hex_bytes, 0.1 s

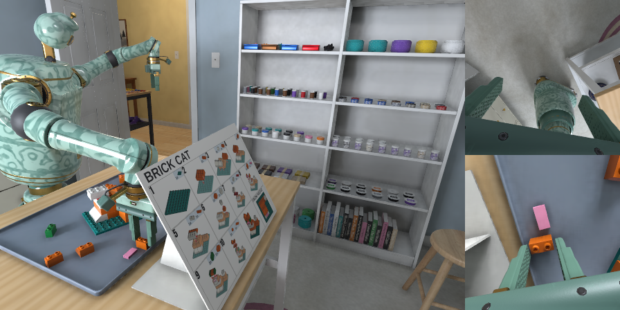R -208 433 592, 0 100 -1, -91 0 41, 37. L -416 187 1585, -1 100 0, 42 1 -91, 110. Base. Camera 462, 1 34 94, 100 -2 0

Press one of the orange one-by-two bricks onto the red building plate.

800800800800800800A8C800800800800800800000800800800
